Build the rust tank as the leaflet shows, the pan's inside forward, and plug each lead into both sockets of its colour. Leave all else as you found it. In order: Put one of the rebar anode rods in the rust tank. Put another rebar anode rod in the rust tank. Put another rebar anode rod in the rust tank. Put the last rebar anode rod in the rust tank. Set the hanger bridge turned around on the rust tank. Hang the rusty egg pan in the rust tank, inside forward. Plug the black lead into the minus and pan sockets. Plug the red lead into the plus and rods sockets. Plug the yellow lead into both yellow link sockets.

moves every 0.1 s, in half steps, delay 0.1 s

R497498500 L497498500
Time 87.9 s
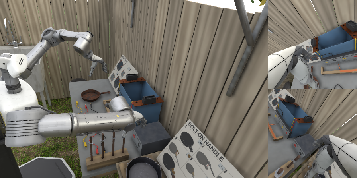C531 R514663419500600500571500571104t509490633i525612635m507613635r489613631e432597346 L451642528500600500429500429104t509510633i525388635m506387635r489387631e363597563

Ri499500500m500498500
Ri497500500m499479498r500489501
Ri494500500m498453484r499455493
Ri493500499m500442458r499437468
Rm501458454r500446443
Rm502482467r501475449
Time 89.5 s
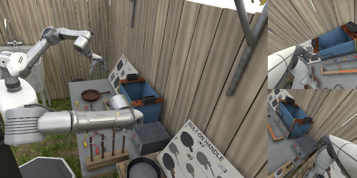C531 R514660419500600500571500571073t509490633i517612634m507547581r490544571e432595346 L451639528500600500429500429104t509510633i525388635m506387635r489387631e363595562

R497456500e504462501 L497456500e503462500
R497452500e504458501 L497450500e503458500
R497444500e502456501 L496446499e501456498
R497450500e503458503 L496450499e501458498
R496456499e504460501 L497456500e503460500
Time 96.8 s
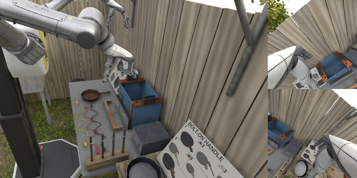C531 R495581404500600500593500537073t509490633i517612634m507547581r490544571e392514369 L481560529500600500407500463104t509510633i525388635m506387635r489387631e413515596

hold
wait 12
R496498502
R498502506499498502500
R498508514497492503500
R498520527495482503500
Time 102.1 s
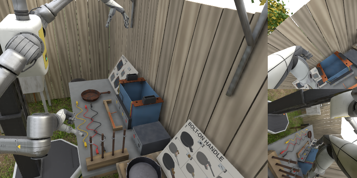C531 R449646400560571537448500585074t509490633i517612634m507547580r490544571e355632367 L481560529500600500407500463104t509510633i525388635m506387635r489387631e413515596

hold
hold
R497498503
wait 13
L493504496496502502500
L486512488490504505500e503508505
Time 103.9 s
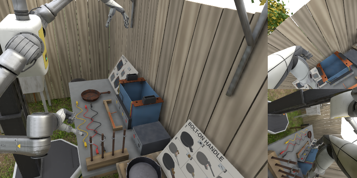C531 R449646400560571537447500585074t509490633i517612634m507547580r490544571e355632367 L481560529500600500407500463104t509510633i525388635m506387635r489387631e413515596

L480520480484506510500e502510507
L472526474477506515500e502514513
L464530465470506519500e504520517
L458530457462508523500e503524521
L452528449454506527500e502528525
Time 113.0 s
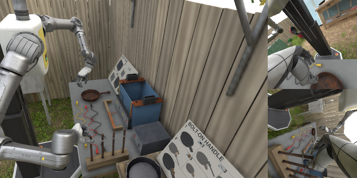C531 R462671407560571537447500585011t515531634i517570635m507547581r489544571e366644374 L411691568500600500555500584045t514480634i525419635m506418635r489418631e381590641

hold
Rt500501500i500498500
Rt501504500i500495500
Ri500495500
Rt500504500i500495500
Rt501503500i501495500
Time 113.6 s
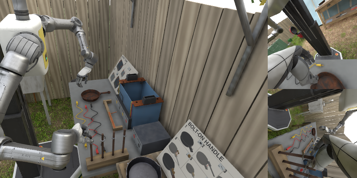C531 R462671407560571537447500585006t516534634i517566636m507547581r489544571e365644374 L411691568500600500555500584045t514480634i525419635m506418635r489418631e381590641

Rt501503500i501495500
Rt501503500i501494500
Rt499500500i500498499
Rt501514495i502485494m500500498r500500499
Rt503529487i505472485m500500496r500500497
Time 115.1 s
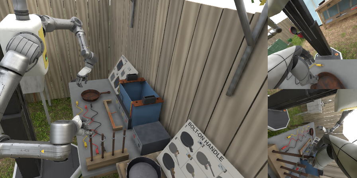C531 R462657407560571537448500585000t517539633i517560635m507547571r489545562e367639369 L411691568500600500555500584045t514480634i525419635m506418635r489418631e381590641

R508400541501506498500t504536482r500501499
R512406554501508498500t504536482
R514412567503510500500t504536482
R516416574503510500500t504536482
R518420578503512500500t504536482e577480484
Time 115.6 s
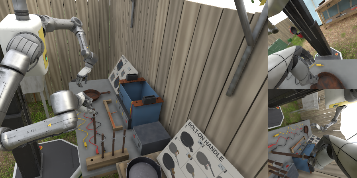C531 R465633419562571533454500589000t517539633i517560635m507548568r489547560e377633362 L411691568500600500555500584045t514480634i525419635m506418635r489418631e381590641

R518422584501512498500t504536482
R521426586501512498500t504536482
R522430589504510498500t504536482
R526434590504510498500t504536482
R528440594501510498500t504536482
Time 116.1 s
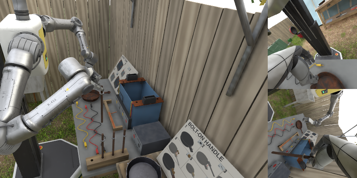C531 R472613440565572526464500593000t517539633i517560635m507548568r489547560e401623357 L411691568500600500555500584045t514480634i525419635m506418635r489418631e381590641

R531448597501508498500t504536482
R535458598504506498500t504536482e621426521
R538468600t504536482e621434540
R540478602503502497500t504536482e619444554
R541484603t504536482e618464571
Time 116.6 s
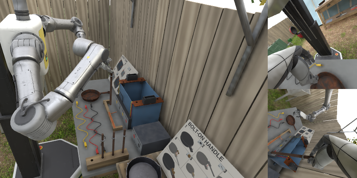C531 R481602466566572521471499596000t517539633i517560635m507548568r489547560e434601360 L411691568500600500555500584045t514480634i525419635m506418635r489418631e381590641

R543488604t504536482e614492589
R544492606t504536482
R544494606t504536482
R545496604t504536482
R544496606t504536482
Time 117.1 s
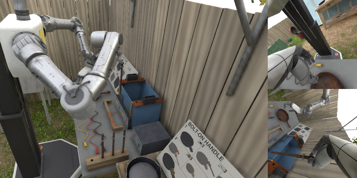C531 R494600493567571521472499596000t517539633i517560635m507548568r489547560e463597382 L411691568500600500555500584045t514480634i525419635m506418635r489418631e381590641

R544496606t504536482
R543496604t504536482
R544498603t504536482
R545498604t504536482
R545498604t504536482
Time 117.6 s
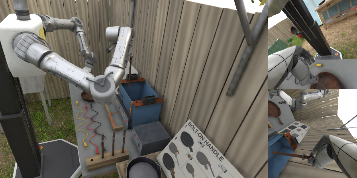C531 R506599520567571521471499596000t517539633i517560635m507548568r489547560e478600410 L411691568500600500555500584045t514480634i525419635m506418635r489418631e381590641

R543498604t504536482
R543498604t504536482
R544500603t504536482
R545502601501500498500t504536482
R542508596t504536482
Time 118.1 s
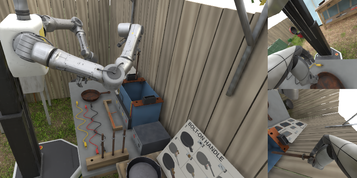C531 R519599547567571521471499596000t517539633i517560635m507548568r489547560e485598437 L411691568500600500555500584045t514480634i525419635m506418635r489418631e381590641

R537514589t504536482
R532526577t504536482
R526536562t504536482
R518542541t504536482
R511542525t504536482
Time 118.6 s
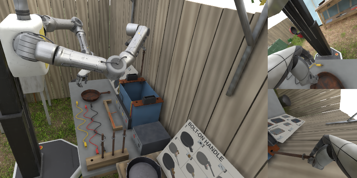C531 R529605570567572521471498596000t517539633i517560635m507548568r489547560e484597458 L410691568500600500555500584045t514480634i525419635m506418635r489418631e381590641

R505536512t504536482
R502526504t504536482
R497514500t504536482
R496506499t504536482
Rt504536482
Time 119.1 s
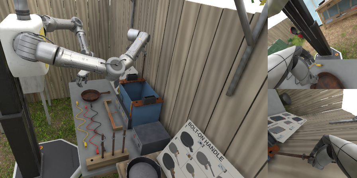C531 R531613574567571521471499596000t517539633i517560635m507548568r489547560e482601462 L410691568500600500555500584045t514480634i525419635m506418635r489418631e381590641

Rt504536482
Rt504536482
Rt504536482
Rt504536482
Rt504536482
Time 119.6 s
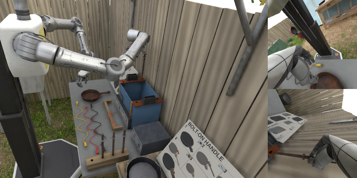C531 R531614574567571521471499596000t517539633i517560635m507548568r489547560e482601462 L410691568500600500555500584045t514480634i525419635m506418635r489418631e381590641

R498496496t504536482
R498496493t504536482
Rt504536482
Rt504536482
Rt503536482
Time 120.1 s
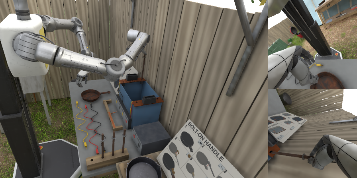C531 R531614573567571521471499596000t517539633i517560635m507548568r489547560e482601461 L410691568500600500555500584045t514480634i525419635m506418635r489418631e381590641

Rt503536482
R497498497t503536482
R497502497t503536482
R497506497t503536482
R498508499t503536482
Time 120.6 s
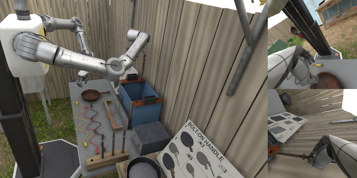C531 R531614574567571521471499596000t517539633i517560635m507548568r489547560e482601461 L410691568500600500555500584045t514480634i525419635m506418635r489418631e381590641

R498508499t503536482
R497508497t503536482
R498506496t503536482
R498506496t503536482
Rt503536482
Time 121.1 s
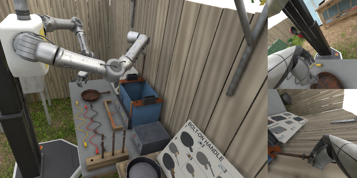C531 R531617574567571521471499596000t517539633i517560635m507548568r489547560e482603462 L410691568500600500555500584045t514480634i525419635m506418635r489418631e381590641

Rt503536482
R497496497t503536482
Rt503536482
Rt503536482
R498506496t503536482
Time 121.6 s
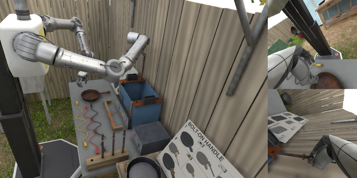C531 R531618574567571521471499596000t517539633i517560635m507548568r489547560e481603462 L410691568500600500555500584045t514480634i525419635m506418635r489418631e381590641

R498522496t503536482
R497546495t503536482
R498572493t503536482
R500590494t503536482
R498598496503500500500t503536482
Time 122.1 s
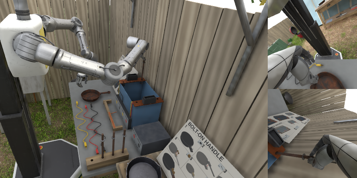C531 R531628574567571521471499596000t517539633i517560635m507548568r489547560e480609461 L410691568500600500555500584045t514480634i525419635m506418635r489418631e381590641

R497602495t503536482
R498602493t503536482e477546502
R497590495t503536482e479538506
R497572495t503536482e481532507
R497554495502500501500t503536482e485524508
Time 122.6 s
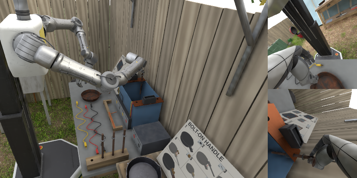C531 R531654573567571522471498596000t517539633i517560635m507548568r489547560e474622460 L410691568500600500555500584045t514480634i525419635m506418635r489418631e381590641

R497536497t503536482
R497522497t503536482
Rt503536482
Rt503536482
Rt503536482
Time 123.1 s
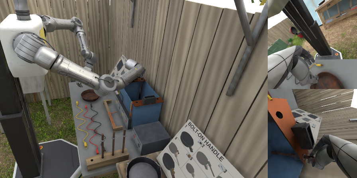C531 R531664573567571522471497596000t517539633i517560635m507548568r489547560e471626461 L410691568500600500555500584045t514480634i525419635m506418635r489418631e381590641

Rt503536482
Rt501519493i504480492
Rt500500501i500499500
R495496496t500499500i498500500
R497496495i494501499
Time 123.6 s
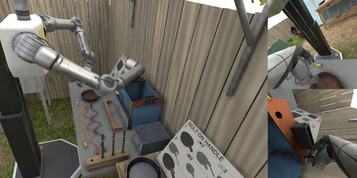C531 R531664573567571522471497596000t517538634i524560636m507548568r489547560e471626461 L410691568500600500555500584045t514480634i525419635m506418635r489418631e381590641

R495486496t500501499i498501499
R491472495t500500499
R482450490t499496499i498505499m500500501
R471428481t499493500i498509500m500500502r500498505
R464422459500498500500t499495501m500499507r501497507
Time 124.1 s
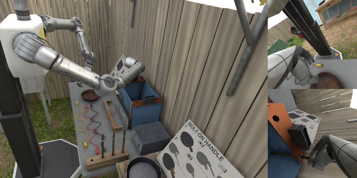C531 R530658572567571522471497596003t516536633i517563635m507548568r489547560e472625458 L411691568500600500555500584045t514480634i525419635m506418635r489418631e381590641

R456438431i499504501m500499505r501497507
R454462409499496502500m500497505r500499506
R453484397499494502500i500499500m500498504
R454500393499494502500m500499504r500500503e487508395
R456504392499494502500
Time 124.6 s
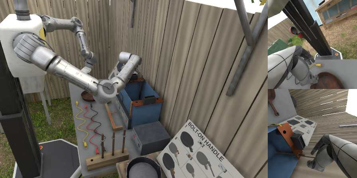C531 R519645555567571524469497595011t515531634i516571636m507545576r489543570e474624438 L410691568500600500555500584045t514480634i525419635m506418635r489418631e381590641

R457504393499494502500
R457504393497496500500m499501502
R456504392497496500500
R456504392500494500500e463484392
R456504392500494500500m500501501
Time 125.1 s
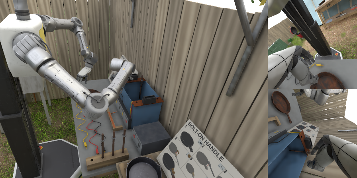C531 R507646527566570527464498593011t515531634i516571635m507546579r489543571e466625409 L410691568500600500555500584045t514480634i525419635m506418635r489418631e381590641

R457504393499494502500
R457504393m500501501
R457504393499496502500
R454504393498494499500e435444400
R454504393498494499500
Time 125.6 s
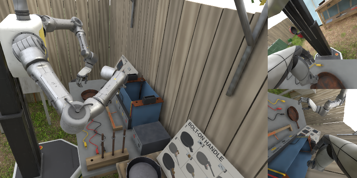C531 R496647499564571530460498592012t515531634i516571635m507547580r489543571e452617381 L411691568500600500555500584045t514480634i525419635m506418635r489418631e381590641

R456504394499494502500
R457504393499496502500
R457504393500496500500
R457504393498496499500
R457504393498496499500e384480449
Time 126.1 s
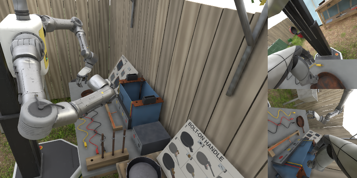C531 R484648471562571533455499589012t515531634i516571635m507547580r489543571e430599357 L411691568500600500555500584045t514480634i525419635m506418635r489418631e381590641

R457504393498496499500e372500457
R456506392498496499500
R457506393498496499500
R457506393498496499500
R459506394498496499500
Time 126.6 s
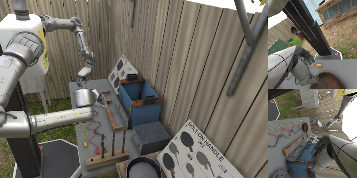C531 R472649444561571536450499587012t515531634i516571635m507547580r489543571e396598347 L410691568500600500555500584045t514480634i525419635m506418635r489418631e381590641

R466514395498496499500
R480528397
R498542407
R513552422497500500500
R521552442
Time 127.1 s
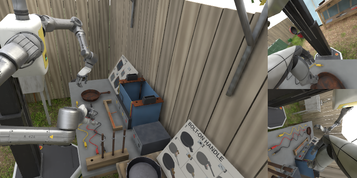C531 R466654417561570538448499585012t515531634i516571635m507547580r489543571e374601348 L410691568500600500555500584045t514480634i525419635m506418635r489418631e381590641

R520540461
R510524479
R502508491
hold
R497498500500500500500
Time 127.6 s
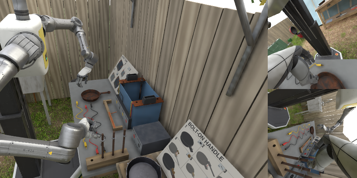C531 R470663408560571537447500585012t515531634i516571635m507547580r489543571e376605349 L411691568500600500555500584045t514480634i525419635m506418635r489418631e381590641

hold
hold
hold
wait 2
R496498505
hold
